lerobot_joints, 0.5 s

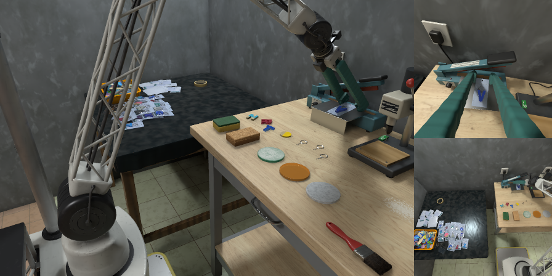R joints 4 19 103 20 15 -24, 1079 -28 971, 69 4 -72, 6 -100 0, 55. Torso joints 232. Camera 70 -760 1421, 39 79 -47, 89 -46 -2
{"j1.pos": 3.5, "j2.pos": 19.4, "j3.pos": 103.3, "j4.pos": 19.8, "j5.pos": 14.6, "j6.pos": -24.4, "grip.pos": 29, "t1.pos": 232.5}

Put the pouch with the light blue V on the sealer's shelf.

{"j1.pos": 3.6, "j2.pos": 19.3, "j3.pos": 103.6, "j4.pos": 21.2, "j5.pos": 14.0, "j6.pos": -25.7, "grip.pos": 39, "t1.pos": 232.4}
